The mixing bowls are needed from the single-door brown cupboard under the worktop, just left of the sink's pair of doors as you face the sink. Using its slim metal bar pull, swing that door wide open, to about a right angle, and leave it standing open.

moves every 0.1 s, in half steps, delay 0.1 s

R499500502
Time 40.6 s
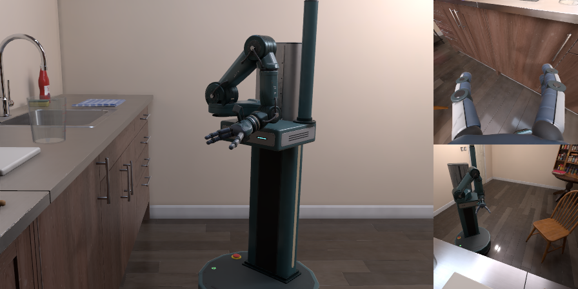C512 R504574597425535444440499580106t500437622i510562623m490562623e538498635

Rt500497499i500503499m500503499
Rt500489494i500512494m500512494
Rt500479486i500522486m500522486
Rt500475481i500526481m500526481
Rt500480483i500521483m500521483
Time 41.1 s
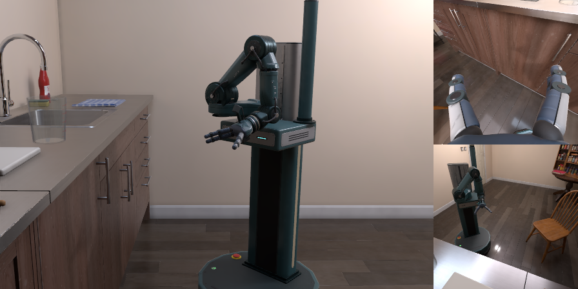C512 R504575597425535444440499580106t500422614i510577615m490577615e538498635

hold
hold
hold
R495498504i500500499m500500499
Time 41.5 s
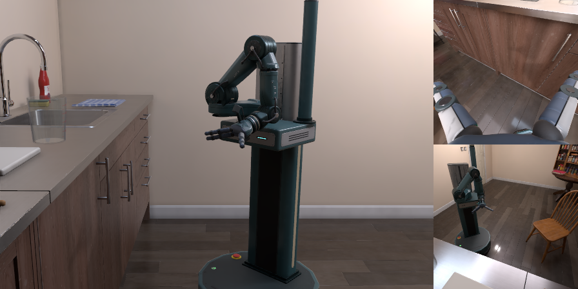C512 R504575597425535444440499580106t500407600i510592602m490592602e538498635

R479494513500502500500t500509508i500492506m500492506
R459488523500504500500t500512510i500490508m500490508e468488521
R437482534498506499500i500492506m500492506e447486537
R422478541498508499500i500497501m500497501e434482548
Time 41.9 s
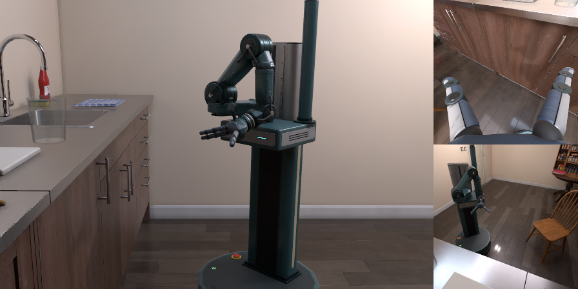C512 R498573600424535446442499581106t500420613i510582612m490582612e535497638

R414478543501508498500t500498497i500500498m500500498e428482554
R410478541501508498500t500503502i500509492m500509492e430482564
R408478540500508500500t500512508i500514486m500514486e438486566
R408478540500508500500t500512508i500513488m500513488e444486563
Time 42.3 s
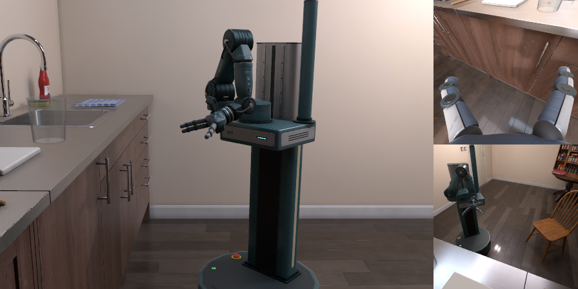C512 R479568609421537451447499585106t500421612i510583611m490583611e520492649

R408478537498508499500t500512508e449488558
R408478533498508499500t500511505e458492559
R406480532500508500500t500511503e463494553
R405480529500508500500t500509501e463496541
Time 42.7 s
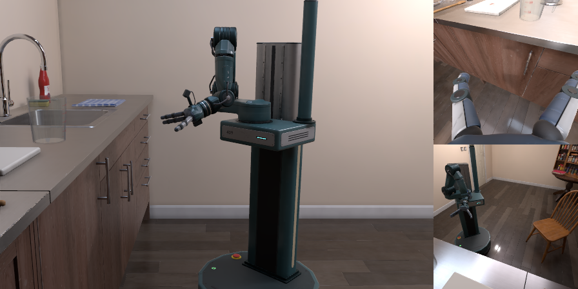C512 R459564617418537456452500588106t500436621i510593601m490593601e508490663

R404482524500508500500t500504500
R402482518500508500500t500500501
R405484513498508499500t500499500
R410486509498506499500t500501500
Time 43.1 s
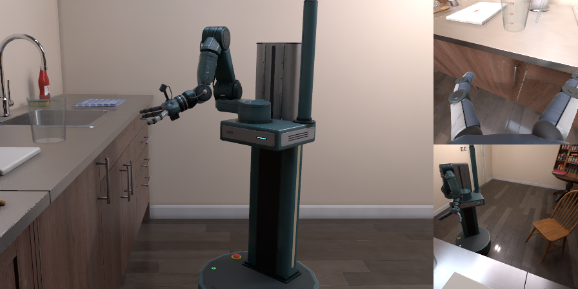C512 R437560622416537461458500591106t500441622i510593601m490593601e500489670

R426490504500504500500t500502500
R447494500500504500500t500501500
R472496496
hold
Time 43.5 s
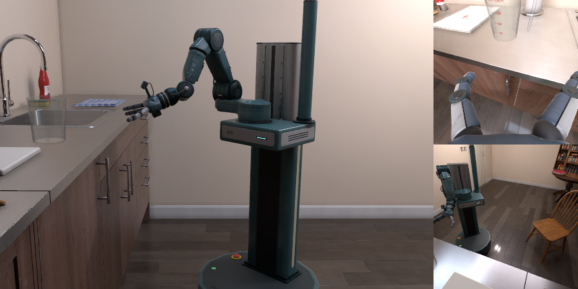C512 R422558623415537464461500592106t500443622i510593601m490593601e493491671

Rt500507500
Rt500508500
R502500501t500507500
Rt500504500
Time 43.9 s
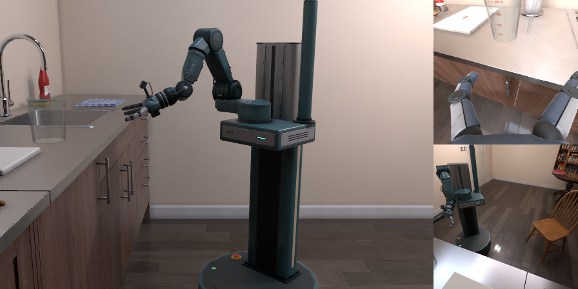C512 R422558623415537464461500592106t500450623i510593601m490593601e493491671

hold
R501504498t500502500
R501514498e502516501
R500524500t500500499e502528504
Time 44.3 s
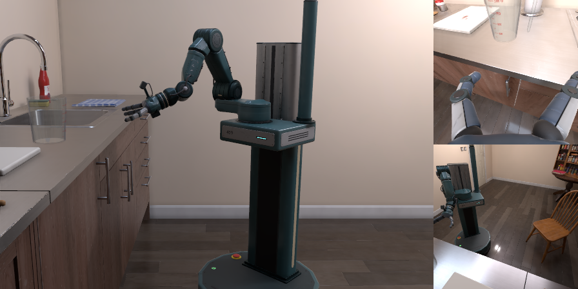C512 R422559623415537464461500592106t500453623i510593601m490593601e492492670

R502534501t500499500e502538504
R502542501t500499500e502544501
R500552500e496548495
R500550500t500496501i500500501m500500501e494546494
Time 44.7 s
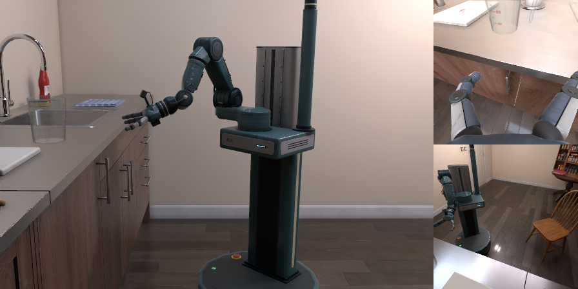C512 R422567623415537464461500592106t500452622i510593601m490593601e493499671

R500548500t500499503i500495505m500495505e497544498
R502544501t500514503i500489510m500489510e502544501
R502538501t500497499i500495505m500495505e500538500
R501534498t500499497i500489507m500489507e500534500
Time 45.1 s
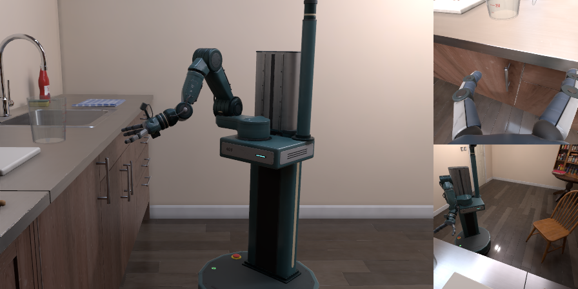C512 R422578623415537464461500592106t500457625i510586608m490586608e492509670

R501536498i500489507m500489507e502538501
R500538500i500490506m500490506e499538502
R502538501t500501500i500490507m500490507e500540500
R500542500t500502500i500488508m500488508e502544501
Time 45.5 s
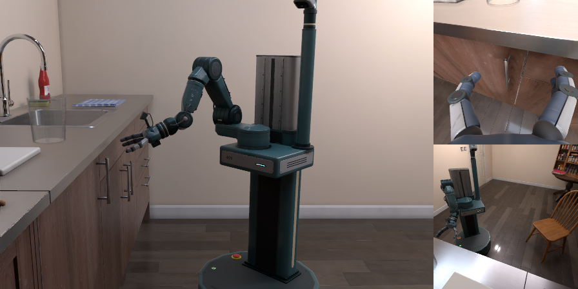C512 R422586623415537464461500592106t500452622i510575615m490575615e492517670

R500536500i500489507m500489507e500538500
R502530501i500487505m500487505e500530500
R502530501t500502500i500487502m500487502e499528502
R500536500t500502500i500489501m500489501e500536500
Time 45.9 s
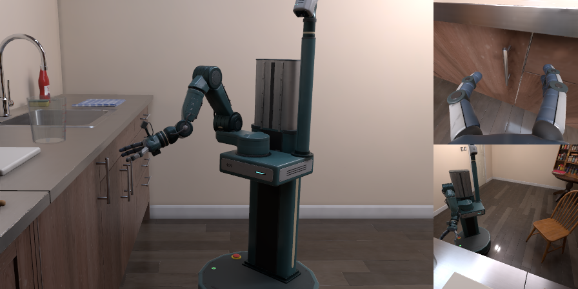C512 R422594623415537464461500592092t500454622i510561623m490561623e492526670

R501538498t500502500i500488500m500488500e502540501
R502538501t500502500i500489500m500489500e502540501
R500534500t500502500i500489500m500489500e500536500
R500526500t500503500i500489500m500489500e499528502
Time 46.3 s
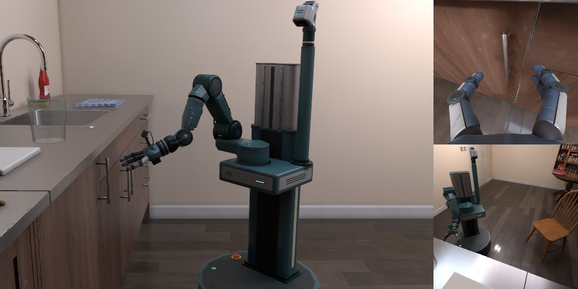C512 R422602623415537464461500592075t500457623i510547623m490547623e492534670

R501516498t500504500i500489500m500489500e504524505
Rt500505500i500489500m500489500
Rt500506500i500490500m500490500
Rt500507500i500495500m500495500
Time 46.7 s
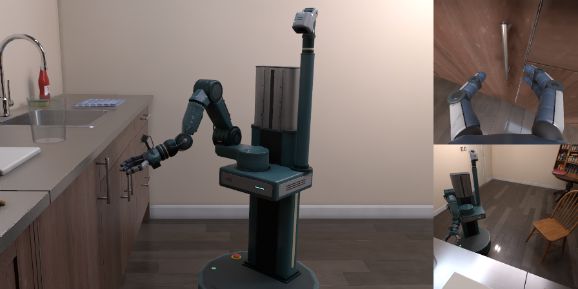C512 R422605623415537464461500592058t500461623i510534623m490534623e493539671

Rt500507500i500496500m500496500
Rt500504499i500493499m500493499
Rt500518496i500481496m500481496
R489506496t500504500i500497500m500497500
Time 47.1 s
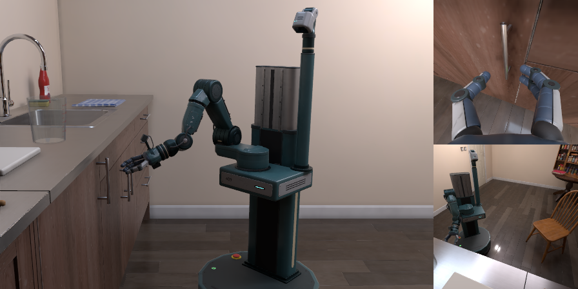C512 R422605623415537464461500592043t500469622i510527623m490527623e493539671

R470514488t500504501i500496501m500496501
R454520481t500502502i500498502m500498502
R445524476t500504500
R448524478t500505500i500495500m500495500
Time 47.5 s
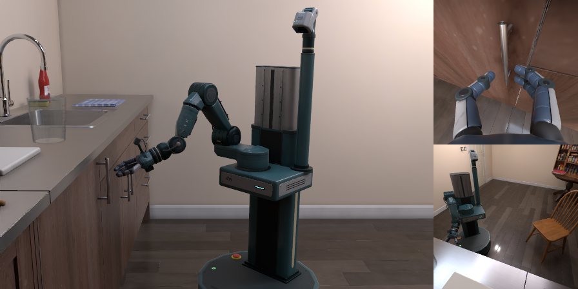C512 R414608619415537464461500592028t500477623i510519623m490519623e488541668

R460520482t500506500i500494500m500494500
R472512489i500494500m500494500
R483506493t500505500i500494500m500494500
R493502496t500506500i500494500m500494500
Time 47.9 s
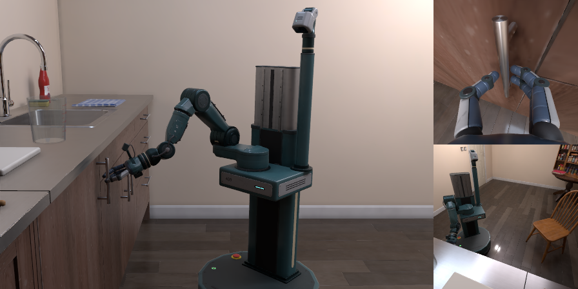C512 R406612616415538464461500592016t500483622i510513624m490513624e481547663

R498500499t500505500i500494500m500494500
R500500500t500505500i500494500m500494500
Rt500506500i500494500m500498500
Rt500506500m500499499
